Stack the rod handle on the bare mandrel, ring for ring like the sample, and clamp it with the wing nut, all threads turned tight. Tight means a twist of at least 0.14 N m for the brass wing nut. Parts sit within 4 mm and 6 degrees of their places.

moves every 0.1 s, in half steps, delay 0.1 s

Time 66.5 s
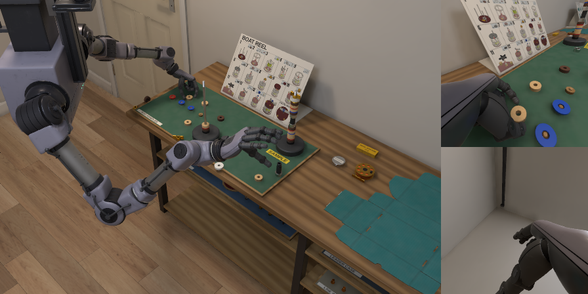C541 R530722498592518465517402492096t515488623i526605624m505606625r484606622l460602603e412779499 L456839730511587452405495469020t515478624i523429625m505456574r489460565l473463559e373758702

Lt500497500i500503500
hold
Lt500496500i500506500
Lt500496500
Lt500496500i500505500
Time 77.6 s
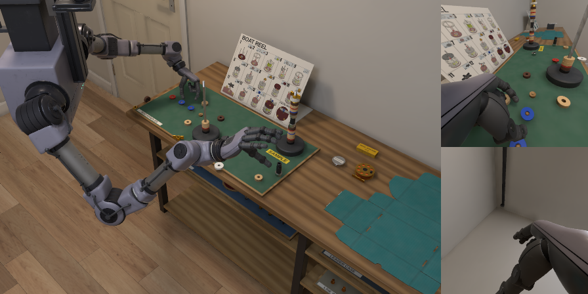C541 R530722498592518465517402492096t515488623i526605624m505606625r484606622l460602603e412779499 L457830715491587451401494508028t515484624i523424626m505457574r489460566l473462559e375757702

L504504488
L506514477
L508526470
L508534473
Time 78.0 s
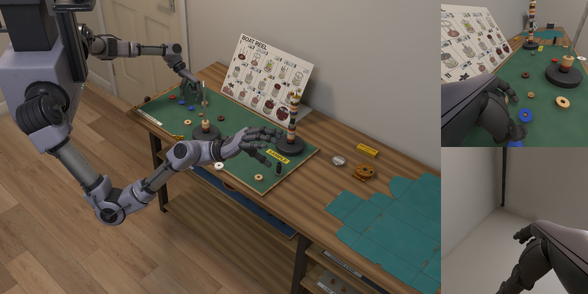C541 R530722499592518465517402492096t515488623i526605624m505606625r484606622l460602603e412779499 L458831712491587451401494509028t515484624i523424626m505457574r489460566l473462559e374758702

L506534484
L501528494t500497500i500503500
L500518500500500497500t500496500i500504499r500500499
L501510502t500499500i500501500r500501500
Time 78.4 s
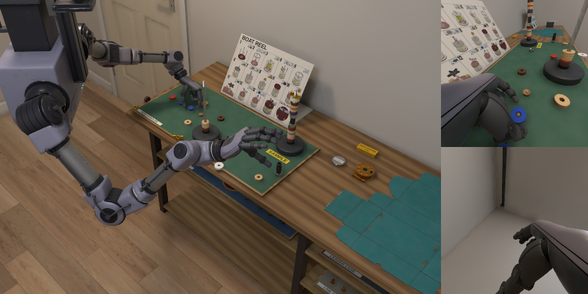C541 R530722498592518465517402492096t515488623i526605624m505606625r484606622l460602603e412779499 L459838708491587451401494508027t515483624i523424626m505457574r489460566l473462559e376763697

L500504500t500499500i500502500
L500502500t500494499i499506499m500500498r500500499l500500499
Lt500499500i500501500m500500501r500499500l500500501
Lt500495500i500504500m500500499r500499499l500500499
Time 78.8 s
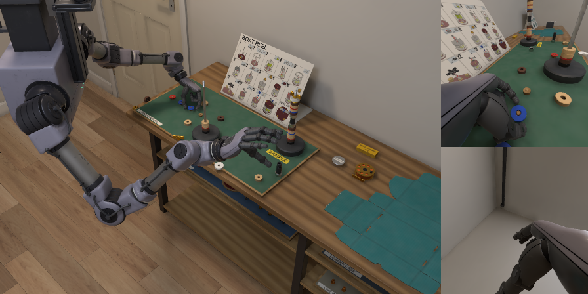C541 R530722498592518465517402492096t515488623i526605624m505606625r484606622l460602603e412779499 L459839708492587451400495508022t515480624i523429625m505457574r489460566l473462559e377764697

Lt500500501i500500501m500500501r500500501l500500501
Lt500497500i500504500
Lt500496500i500504500
Li500505500
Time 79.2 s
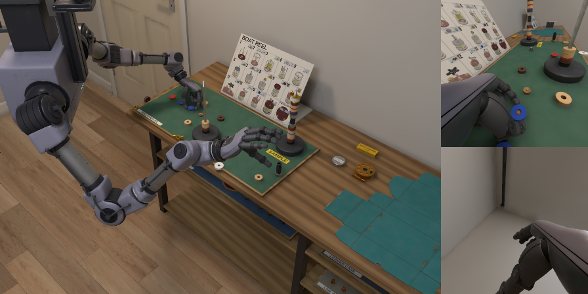C541 R530722498592518465517402492096t515488623i526605624m505606625r484606622l460602603e412779499 L459839709492587451400495508018t515477624i522431626m505457574r489460566l473462560e377764697

Lt500501500i500499500
Lt500495499i500505499m500500499r500500499l500500499
Lt500490498i499510497m500500497r500500497l500500497
Lt501486497i499514496
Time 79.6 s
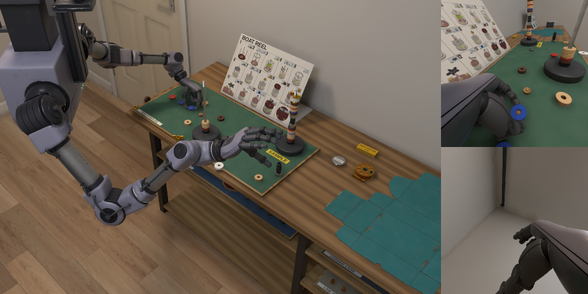C541 R530722498592518465517402492096t515488623i526605624m505606625r484606622l460602603e412779499 L459839709492587451400495508015t515475624i522433626m505457574r489460566l473462560e377764697

Li499512496m500500497r500500497l500500497
Lt502485496i499513496m500500497r500500497l500500498
Lm500500497r500500497l500500498
Lm500500497r500500497l500500498
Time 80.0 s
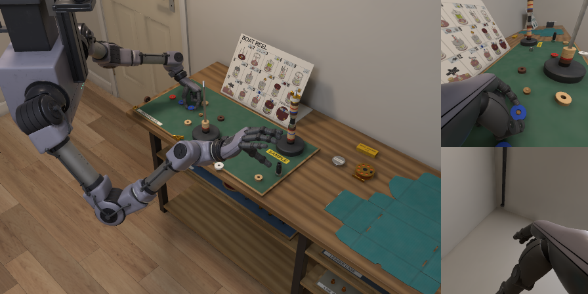C541 R530722498592518465517402492096t515488623i526605624m505606625r484606622l460602603e412779499 L459839709492587451400495508013t515474624i522435625m505456570r489460562l473462556e377764697

Lt502486497m500500497r500499497l500500498
hold
L500494500m500500497r500499498l500499498
L500482500
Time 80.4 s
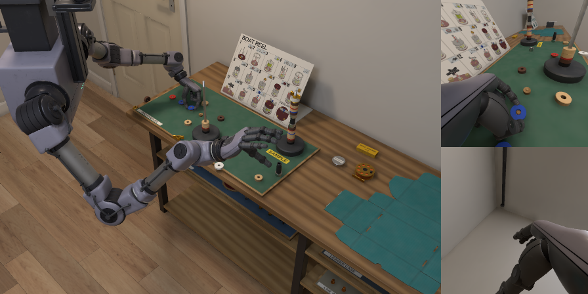C541 R530722498592518465517402492096t515488623i526605624m505606625r484606622l460602603e412779499 L459839709492587451400495508013t515474624i522435625m505456566r488459558l473462554e377764697

L502462499m500499498r500499498l500499498
L505438497
L512418486500502503500
L524406471498506504500m500499499r500499499l500499499
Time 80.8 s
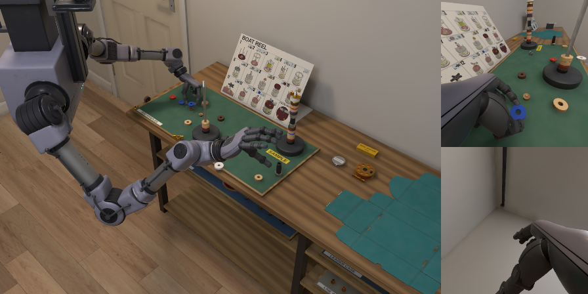C541 R530722498592518465517402492096t515488623i526605624m505606625r484606622l460602603e412779499 L460831708492587452400495508013t514474624i522435625m505456564r488458556l473461552e373759701

L532400458496510505500
L536404453498510504500
L538404449498508504500
L538408446500508503500
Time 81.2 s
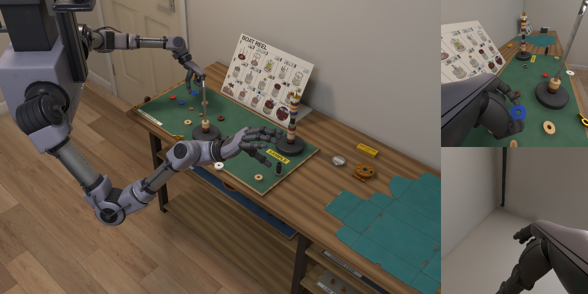C541 R530722498592518465516402492096t515488623i526605624m505606625r484606622l460602603e412779499 L466811700486586452401492514014t514474624i522435625m505455563r488457555l472460551e372750707

L539406444498508501500
L538408442499506498500t504486497l500499500
L535410442499504498500
L533412438499504498500
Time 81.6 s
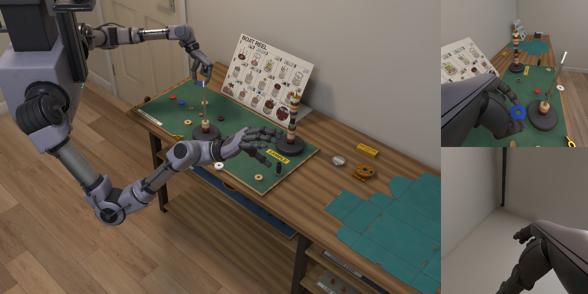C541 R530722498592518465516402492096t515488623i526605624m505606625r484606622l460602603e412779500 L474791689483586452402491519014t514474624i522435625m505455563r488457555l472460551e377748708

L531418437499504496500
L527424437
L518436441499500496500
L511456449
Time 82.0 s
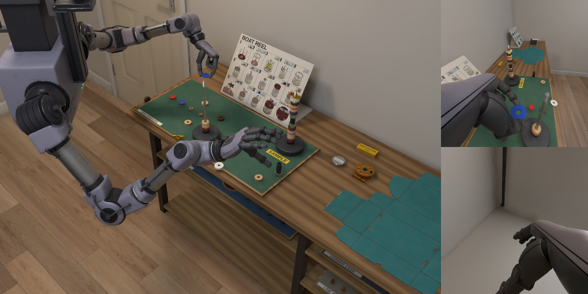C541 R530722498592518465516402492096t515488623i526605624m505606625r484606622l460602603e412779500 L480773675484587453403493521014t515474624i522435625m505455563r488457555l472459551e385751704

L503476459500500497500
L497496471
L494504485
L497504495
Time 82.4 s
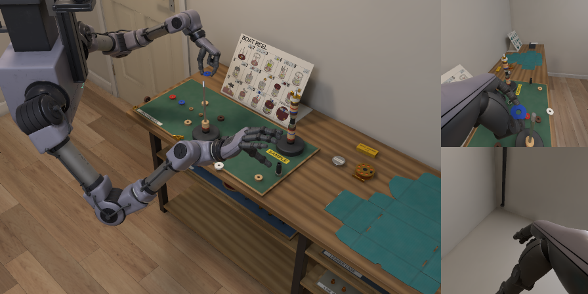C541 R530722498592518465516402492096t515488623i526605624m505606625r484606622l460602603e412779499 L481767666486587453402495521014t515474624i522435625m505455563r488457555l472459551e388754702

hold
hold
L497502492
L494502485501500502500
